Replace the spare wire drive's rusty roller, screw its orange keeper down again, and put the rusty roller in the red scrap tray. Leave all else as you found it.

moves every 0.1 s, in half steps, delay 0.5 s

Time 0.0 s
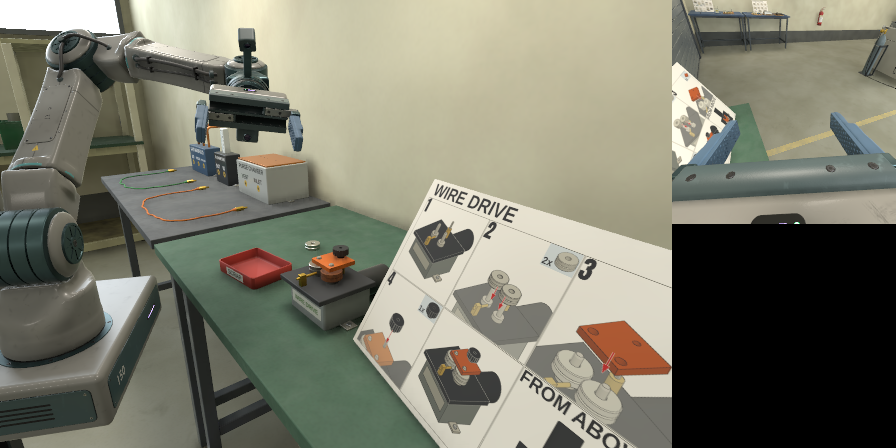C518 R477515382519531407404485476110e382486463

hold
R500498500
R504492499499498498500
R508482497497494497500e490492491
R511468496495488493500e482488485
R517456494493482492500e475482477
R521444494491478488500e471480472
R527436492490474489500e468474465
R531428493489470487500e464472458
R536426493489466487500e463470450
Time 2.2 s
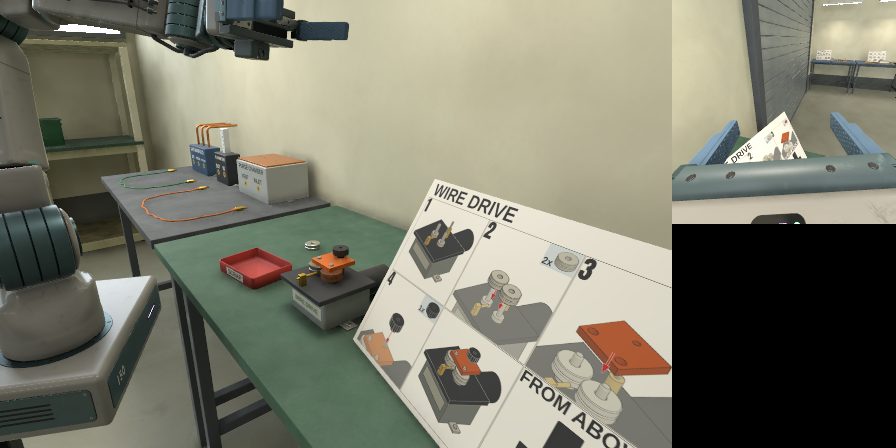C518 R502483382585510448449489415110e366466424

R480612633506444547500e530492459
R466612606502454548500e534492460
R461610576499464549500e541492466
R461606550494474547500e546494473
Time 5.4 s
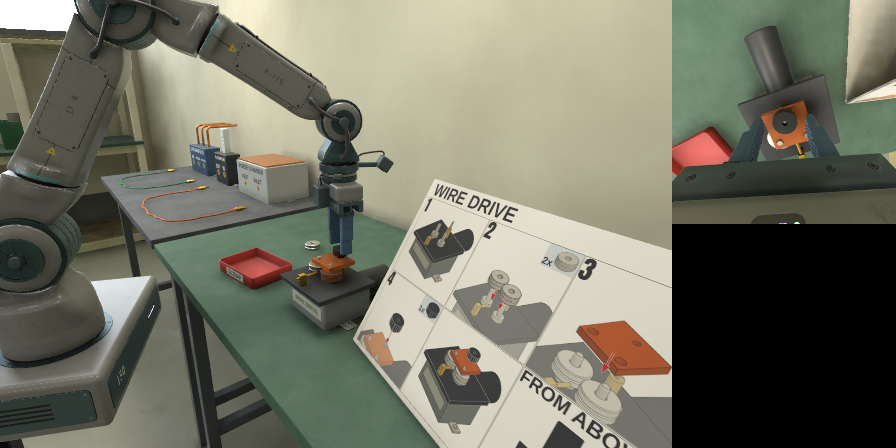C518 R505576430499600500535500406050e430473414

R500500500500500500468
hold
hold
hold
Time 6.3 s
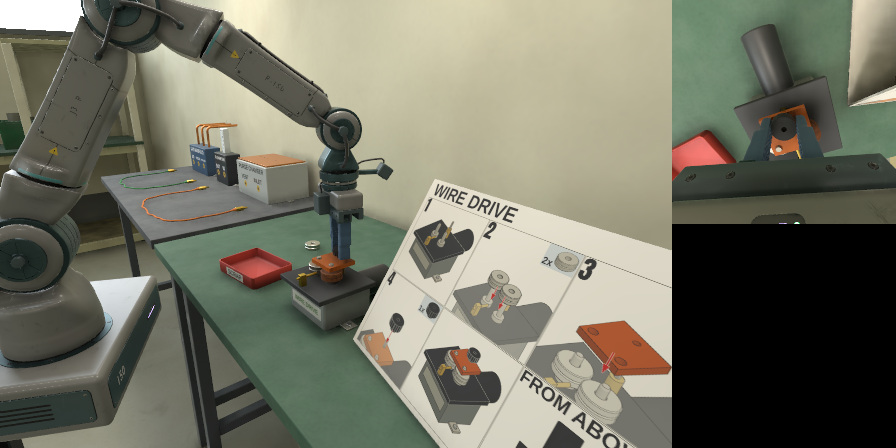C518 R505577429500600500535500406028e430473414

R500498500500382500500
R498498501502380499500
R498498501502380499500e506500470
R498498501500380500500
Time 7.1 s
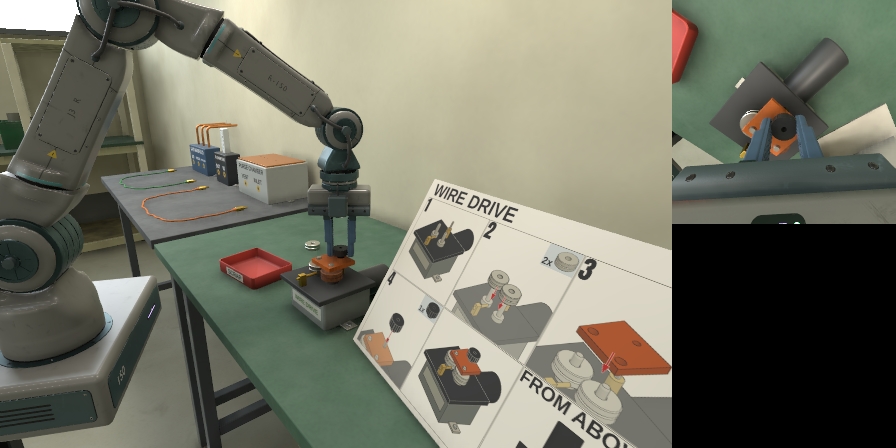C518 R505577429499600499598501521028e432473407

R498498501500380500500e510504469
R498498501500380500500
R498498501500382500500
R498498501500382500500
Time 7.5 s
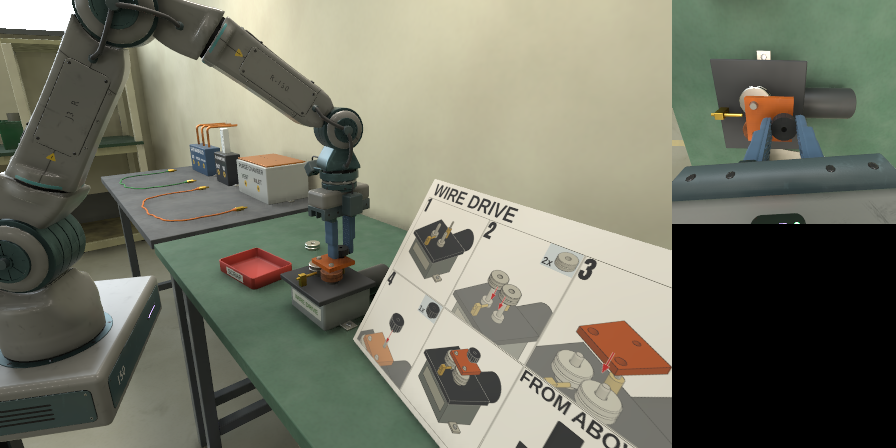C518 R505577429500600499560500580028e433474402

R498498501500382500500
R497498499500380500500
R497498499500380500500
R497498499500380500500e512512464
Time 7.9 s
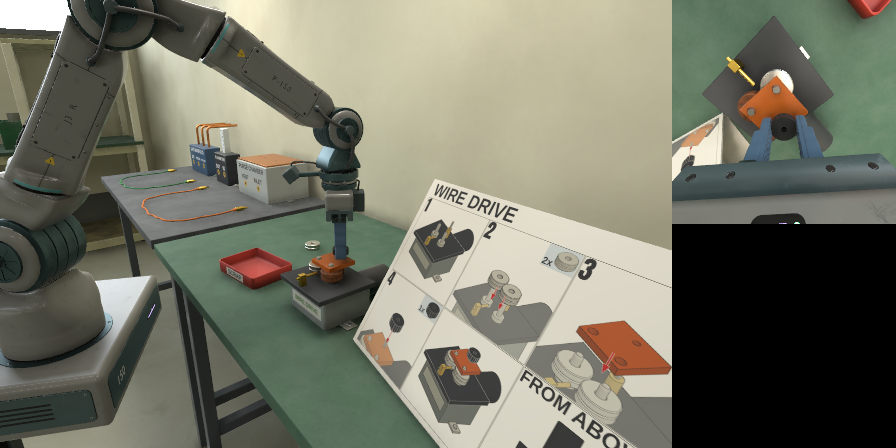C518 R505577430500600500471500596028e435475396

R497498499500382500500
R497498499500382500500
R497498499500382500500
R497498499500380500500e516520460
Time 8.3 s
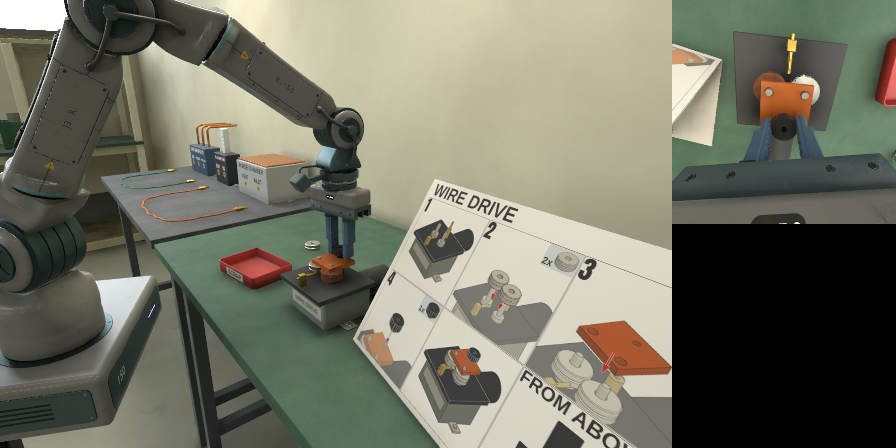C518 R505577430500600500410500543028e437476391

R497498499500380500500
R497498499500382500500
R497498499500382500500
R497498499500382500500
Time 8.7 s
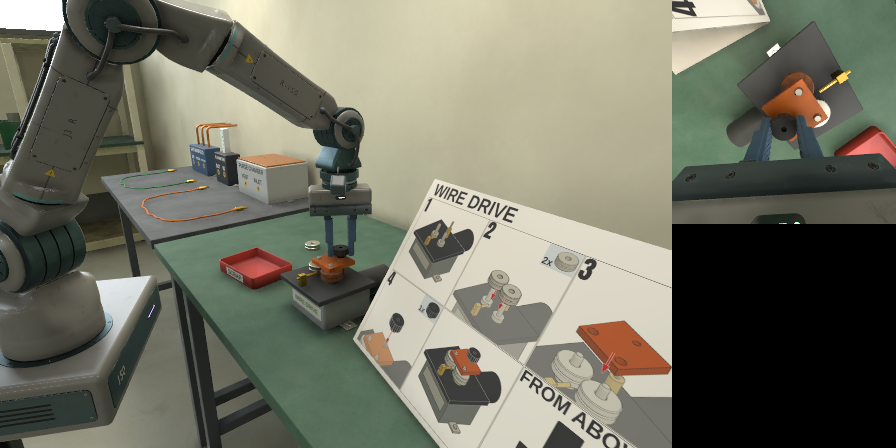C518 R505577430500600500407499464028e440479384

R497498499500380500500e522534456
R497498499500380500500
R497498499501380502500
R497498499501406502500
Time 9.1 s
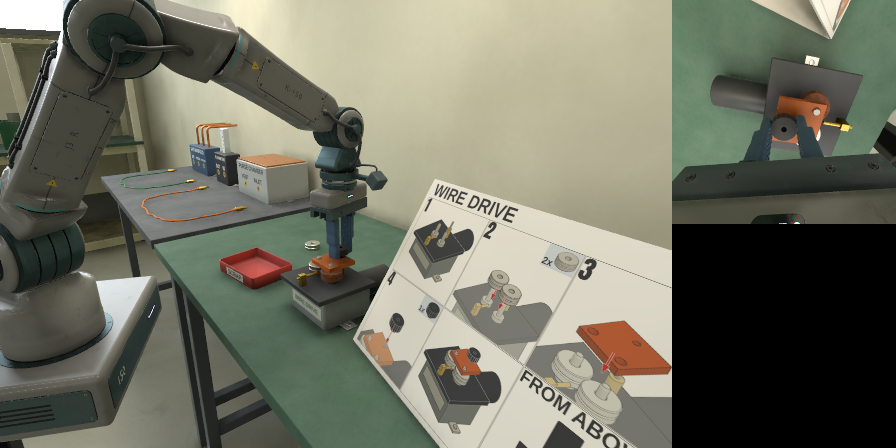C518 R505577430500600499454499411028e443484377

R497498499501450502500
hold
hold
hold
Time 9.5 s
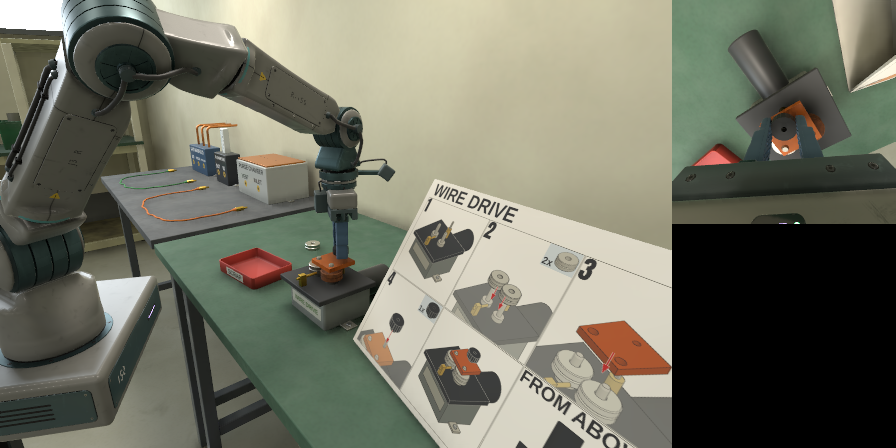C518 R505577430500600499534499406027e448490368

R497498499501514502513
R497498499501534502500
R499498498500568500500
R500500500500596500500
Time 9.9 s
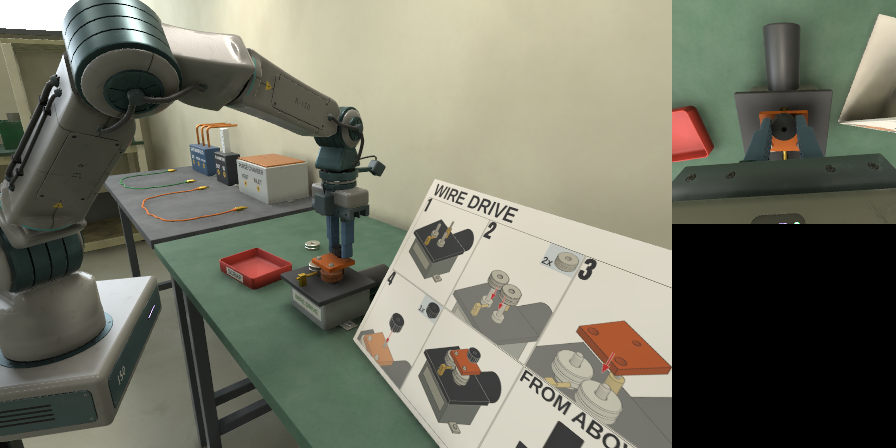C518 R505577430500600499563499422027e449493367

R500500500500612500500
R501500502500616500500e482470534
R501500502500618500500
R500500500500618500500
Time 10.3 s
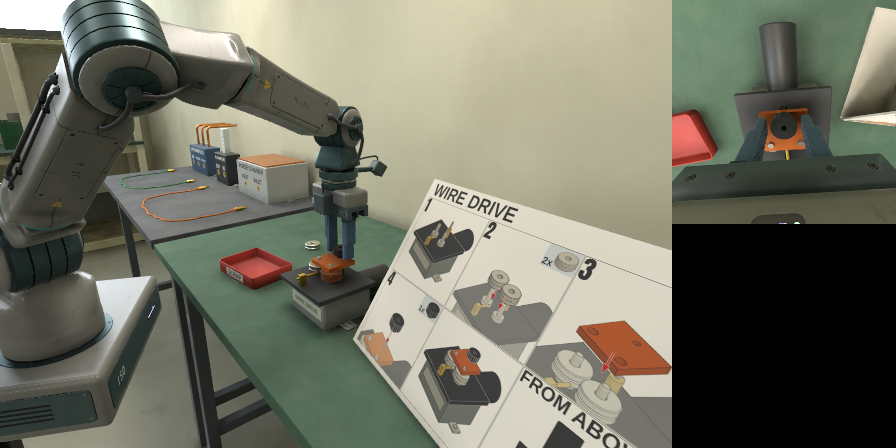C518 R505576429500600499544500410040e448490368

R498498501500616500500
R500498500500616500500
R500500500500616500500
R500500500500616500500
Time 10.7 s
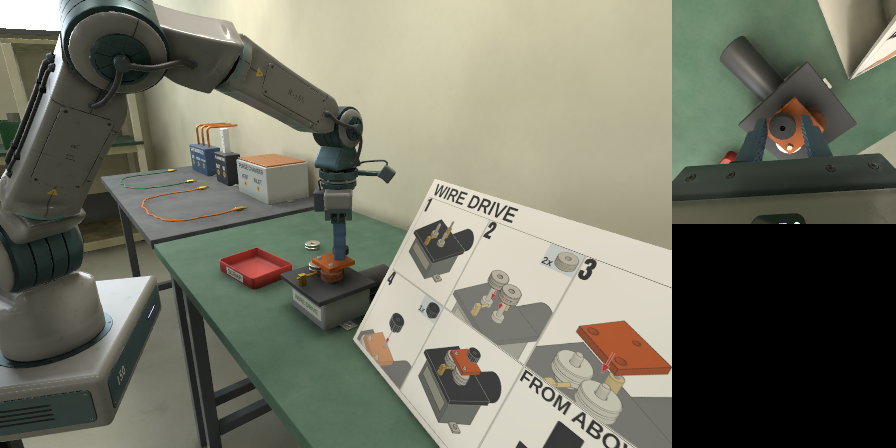C518 R505576430500600500476499403040e444484376

R500500500500616500500e487488530
R500500500500616500500
R500500500500616500500
R500498500500616500500
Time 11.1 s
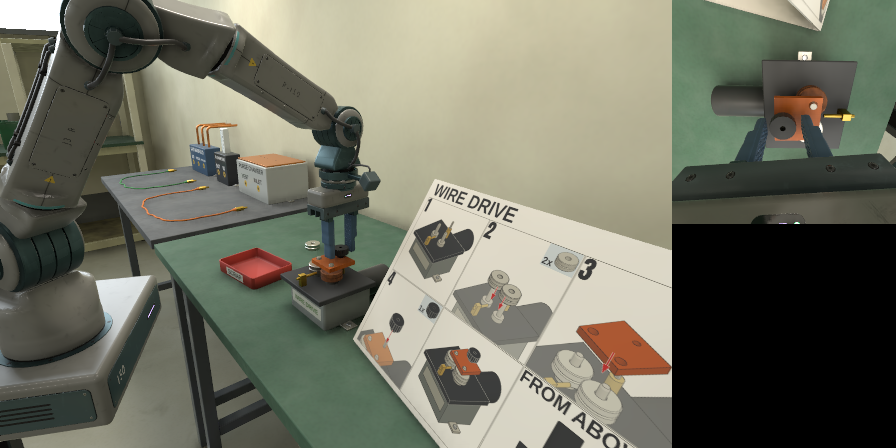C518 R505576429500600500413500450040e440479384

R500498500501616502500
R500500500501618502500
R500500500500618500500
R501500502500616500500
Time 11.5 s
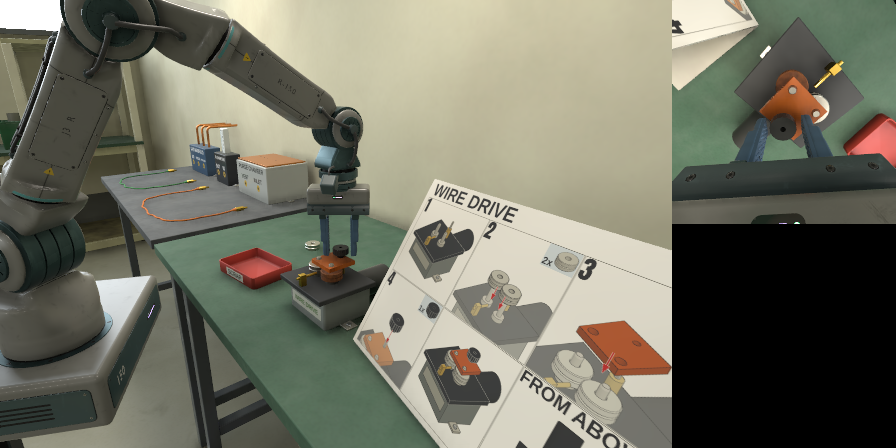C518 R505576429500600500404500528040e437476390

R500500500500616500500
R500500500500616500500e494496519
R500500500500616500500
R500500500501616502500
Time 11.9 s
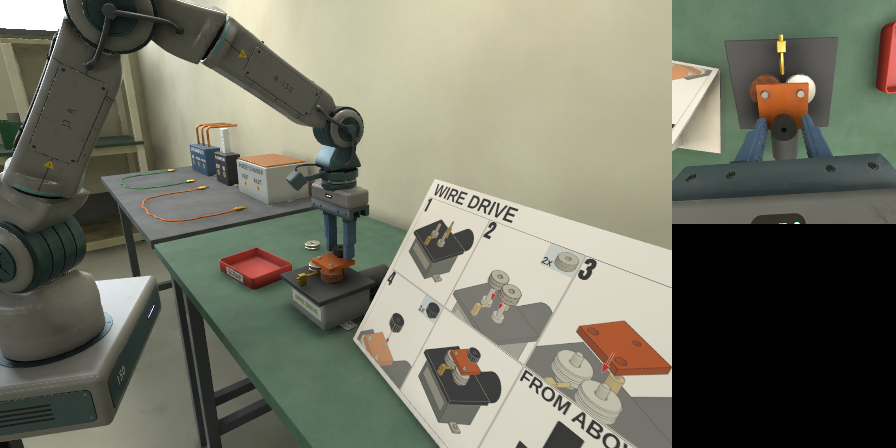C518 R505576429500600500455500589040e435475397

R500500500501616502500
R500498500500616500500
R500498500500616500500
R500500500500618500500
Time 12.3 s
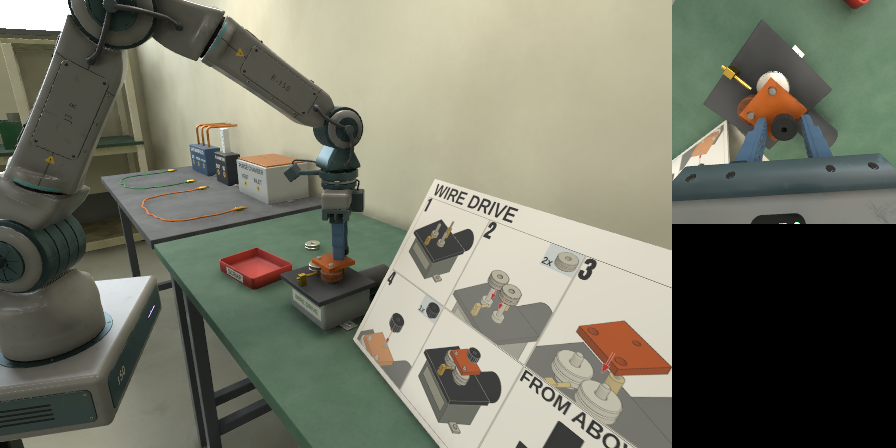C518 R505576430500600499533501594040e433474401

R500502500500618500500
R500500500500616500500
R500500500501616502500
R500500500501616502500
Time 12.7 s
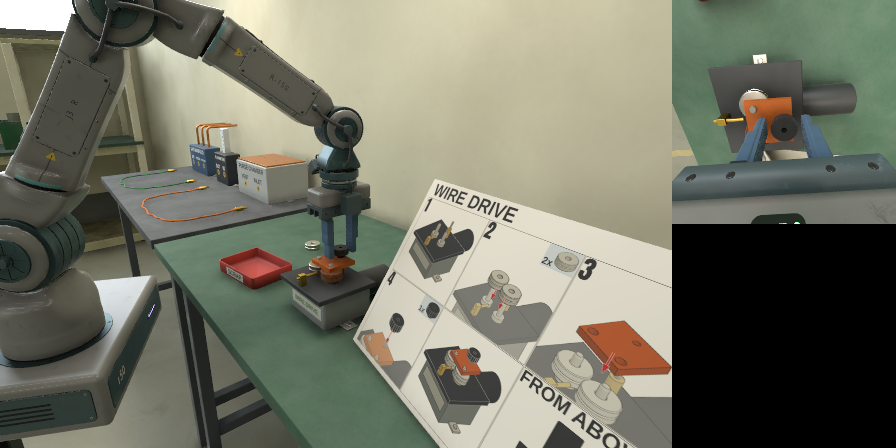C518 R505576429500600499591500541040e432473406

R500500500500616500500
R500500500500608500500e495500515
R500500500500572500500
hold
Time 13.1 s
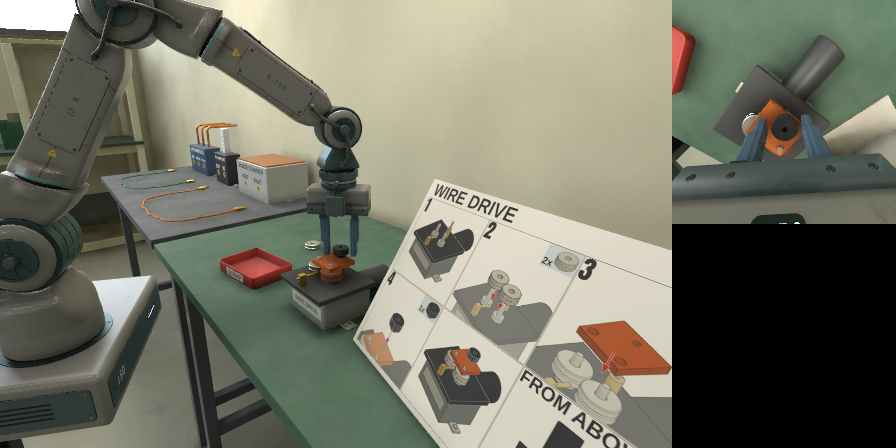C518 R505576430500600500588500453040e431473411

R500500500500506500500
hold
hold
R500500500500498500478
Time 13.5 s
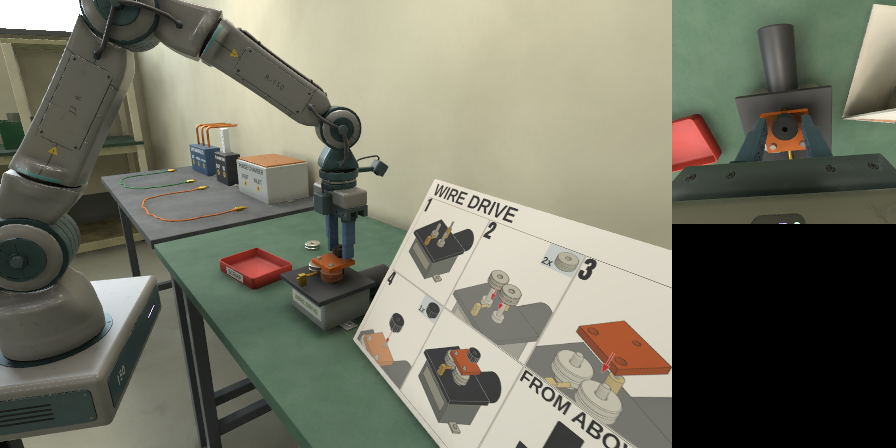C518 R505576430500600500541500409040e430473414

hold
hold
hold
R498500501500476500500
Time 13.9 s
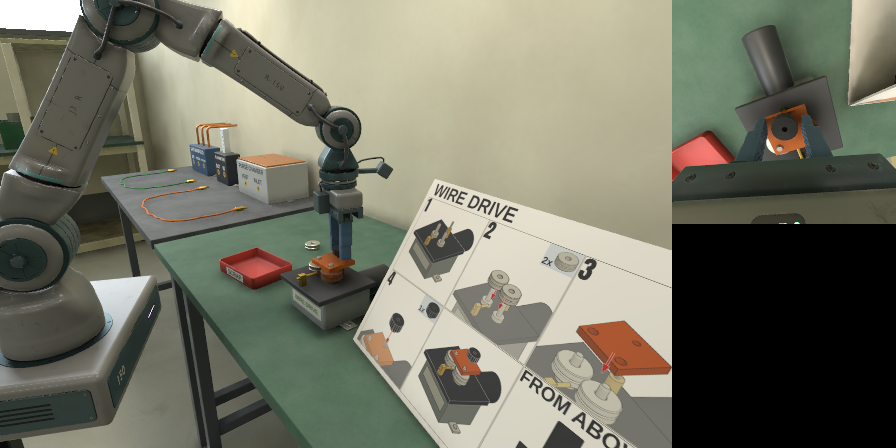C518 R505576429500600500535500406040e430473414

R498500501500432500500
R500500500500396500500
R500500500499382498500
R500500500499382498500
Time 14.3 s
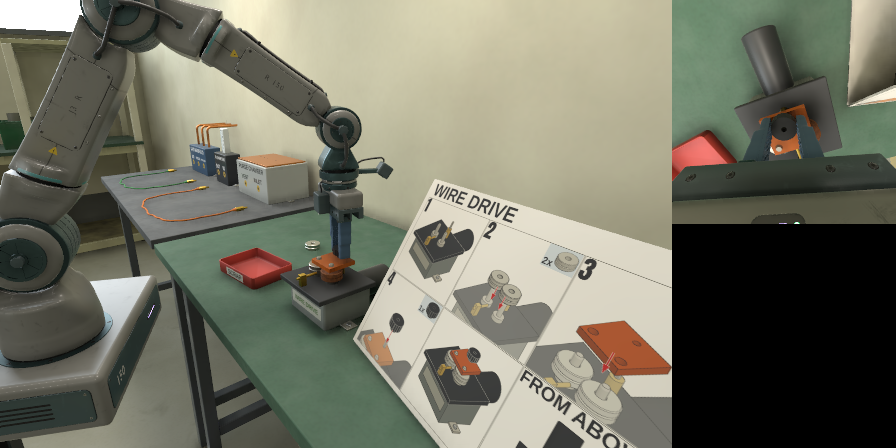C518 R505576429500600500535500406028e430473414

R500500500499382498500
R500500500499380498500
R500500500499380498500e507502472
R500500500499382498500
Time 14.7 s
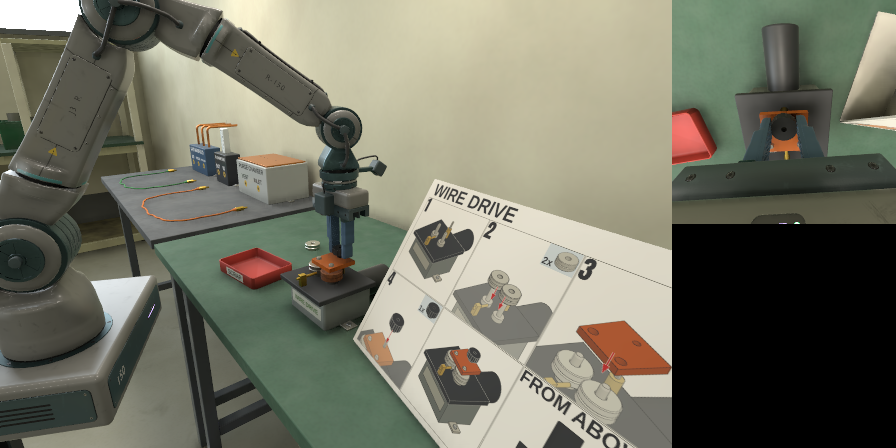C518 R505576429500600500576500435028e431473411

R500500500499382498500
R501500502499380498500
R501500502501380497500
R501500502502382499500
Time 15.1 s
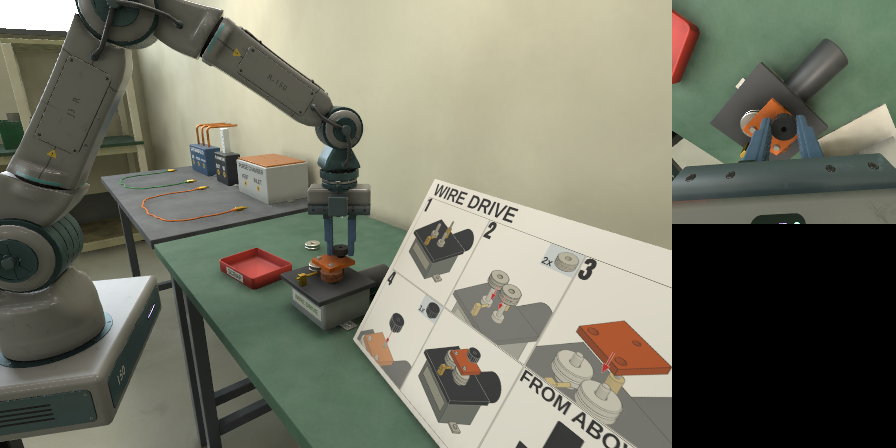C518 R505576429499600500599501511028e432473407

R501500502502382499500
R501500502502380499500e510504469
R500500500502380499500
R500500500502382499500
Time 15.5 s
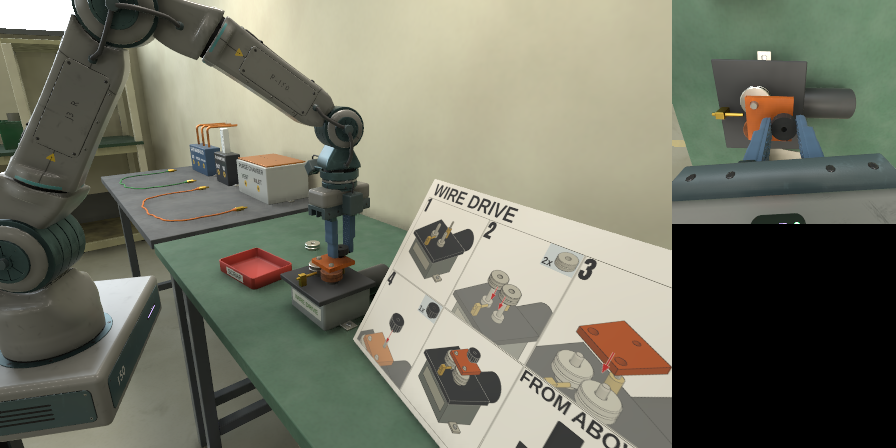C518 R505576429500600499559501581028e433474402

R500500500500382500500
R500500500500382500500
R500500500500380500500e512512464
R500500500500380500500
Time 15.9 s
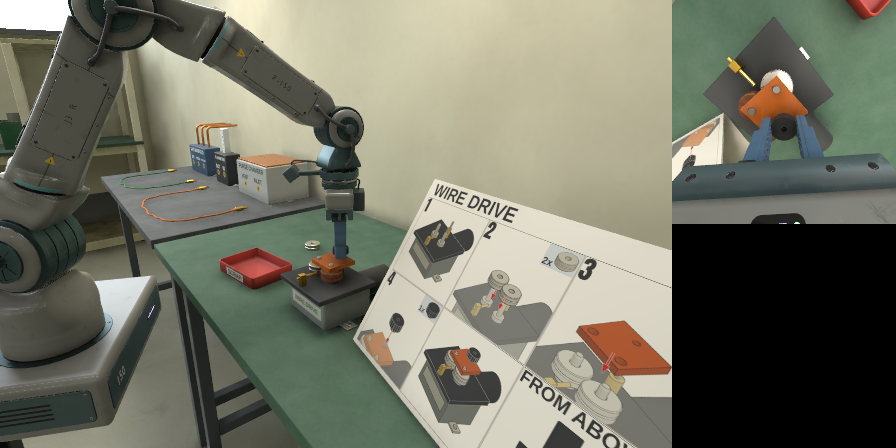C518 R505576429500600499471501596028e435475397

R500500500500382500500
R500500500500382500500
R500500500500382500500
R500500500500380500500
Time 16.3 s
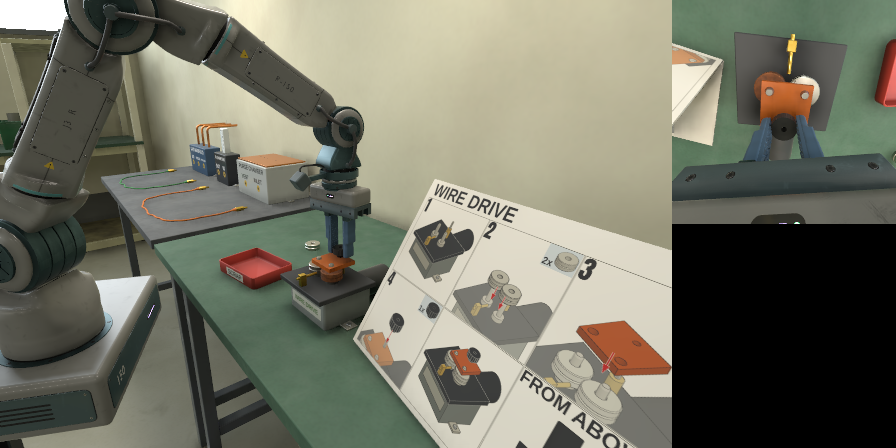C518 R505576430500600499410500544028e437476391

R500500500500380500500e519524457
R500500500500380500500
R500500500501382502500
R500500500501382502500
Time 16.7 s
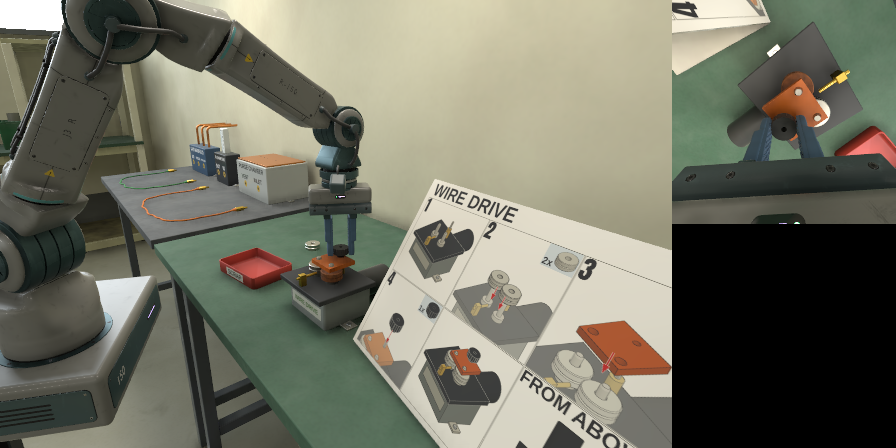C518 R505576430500600499404500473028e440479384

R500500500501382502500
R500500500500382500500
R500500500500382500500
R500500500500406500500
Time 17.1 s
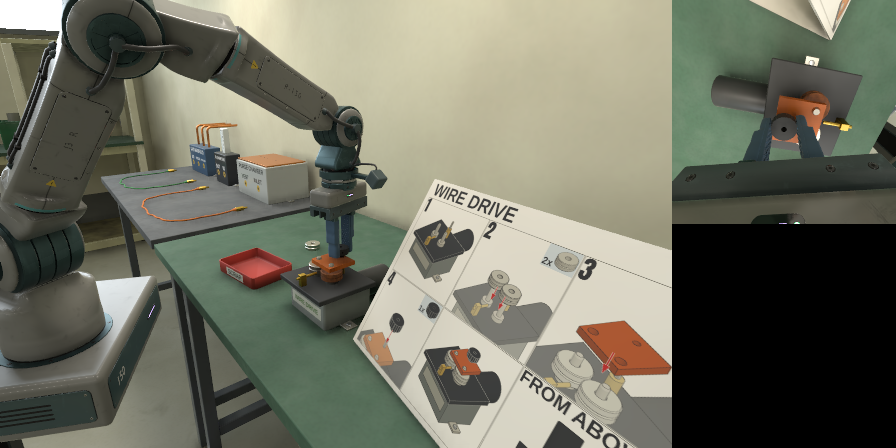C518 R505576430500600499464499407028e444484376

R500500500500448500500
hold
hold
hold
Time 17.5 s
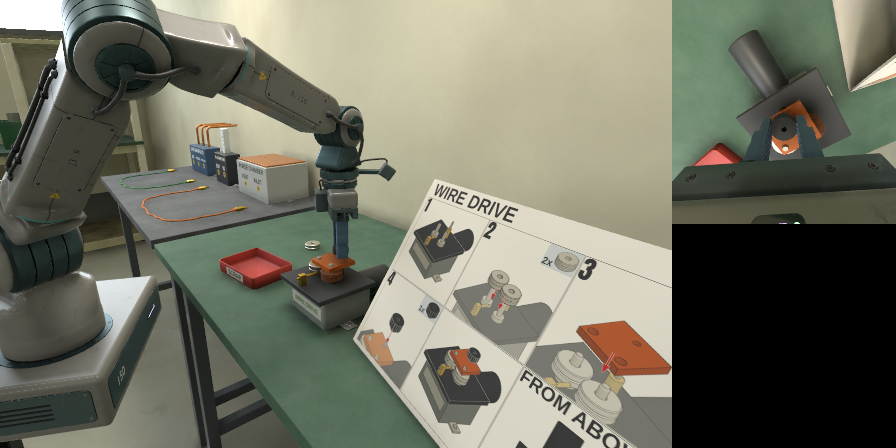C518 R505576430500600499543499410028e448490369

R500500500500514500512
R500500500500532500500e497494503
R500500500500566500500
R500500500500596500500
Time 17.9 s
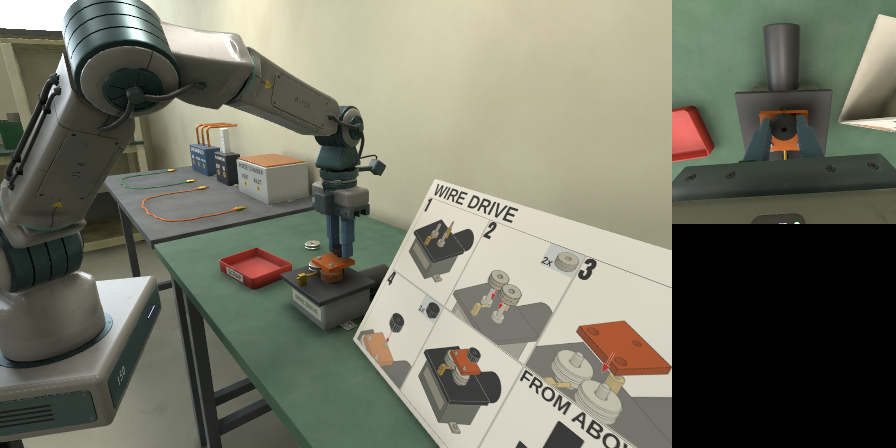C518 R505576430500600499563499422028e449492367

R500500500500614500500
R498500501500616500500
R500500500500616500500
R500500500500616500500
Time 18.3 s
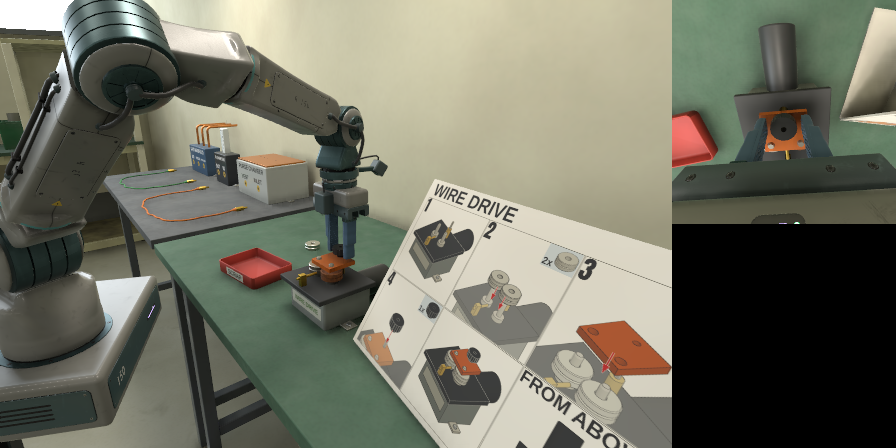C518 R505576430500600499544500410040e448491368

R501498502500616500500e482478534
R500500500500616500500
R500500500500618500500
R500500500500618500500
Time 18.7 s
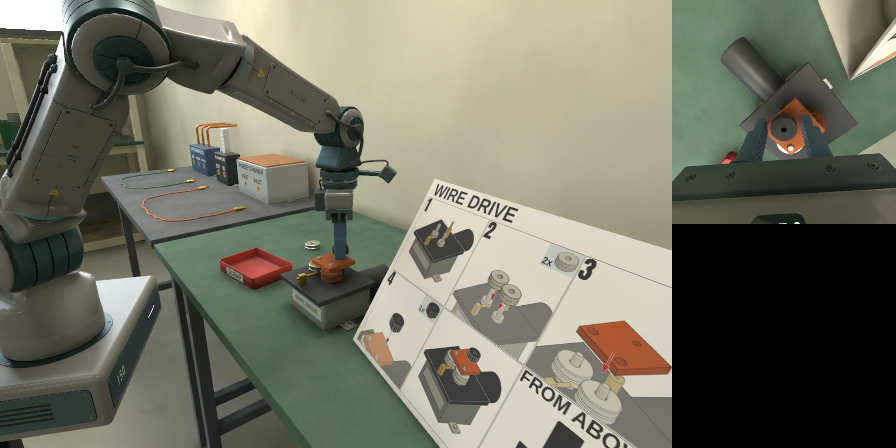C518 R505576430500600499476499403040e444484376

R500498500500616500500
R500498500500616500500
R500500500500616500500
R498500501500616500500e491492527
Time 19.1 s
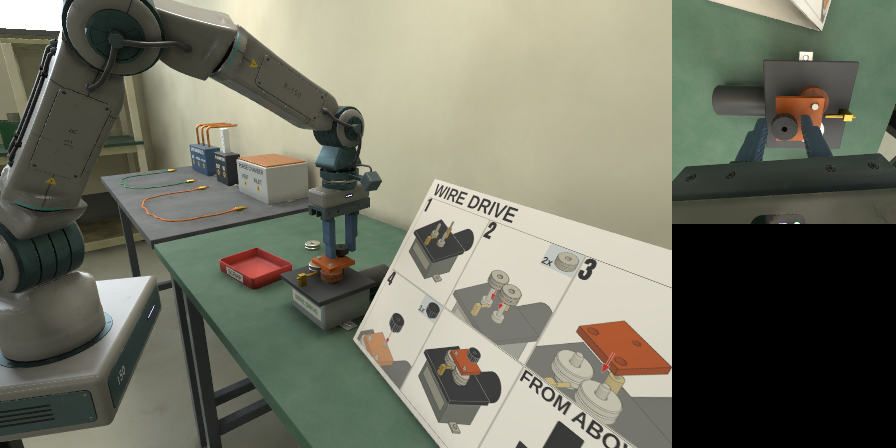C518 R505576430500600500409500459040e440480383

R500500500500616500500
R499500498501616502500
R500500500501616502500
R500500500500616500500
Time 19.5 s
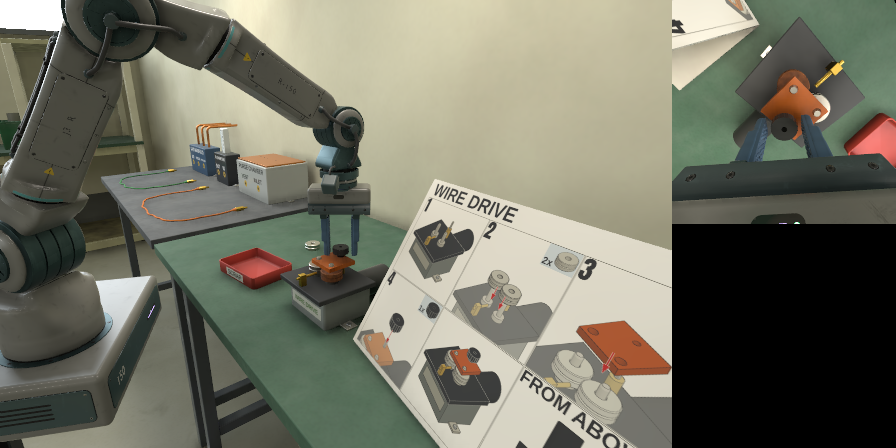C518 R505576430500600500408500538040e437476391

R500500500500616500500
R500500500500618500500
R500498500501618502500
R500498500501616502500
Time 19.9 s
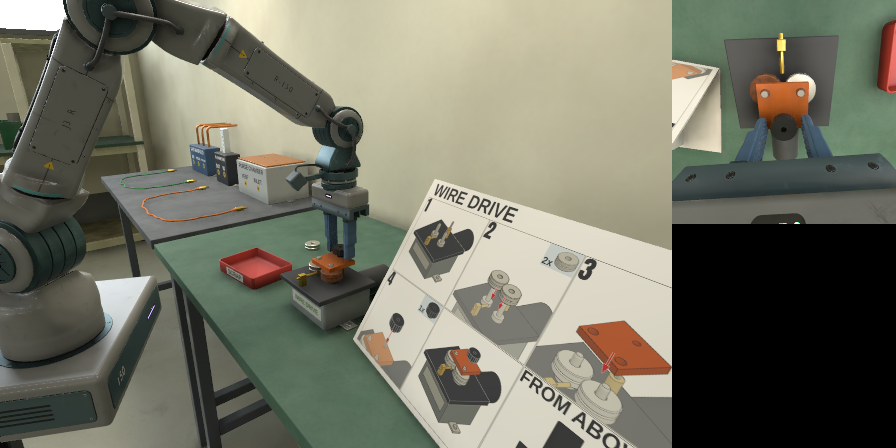C518 R505576430500600500464500593040e435475396

R500500500500616500500
R500502500500616500500
R500500500500616500500e495498517
R499500498500616500500
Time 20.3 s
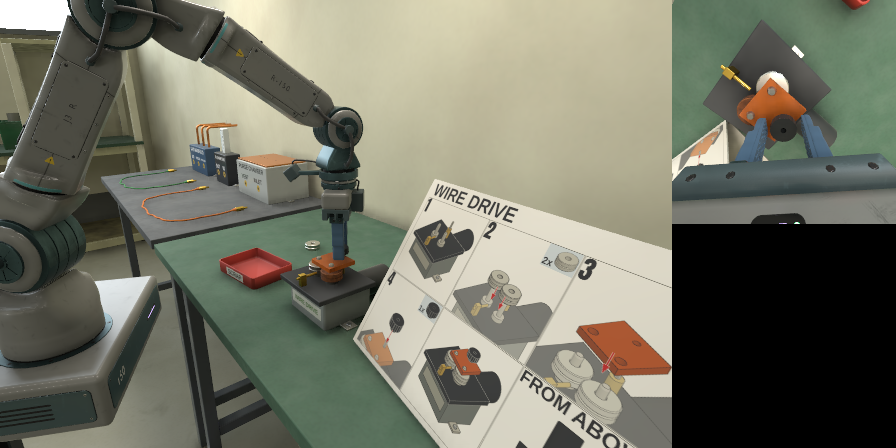C518 R505576430500600500533500594040e433474402

R499500498500616500500
R498500501501616502500
R500500500501618502500
R502500499500618500500
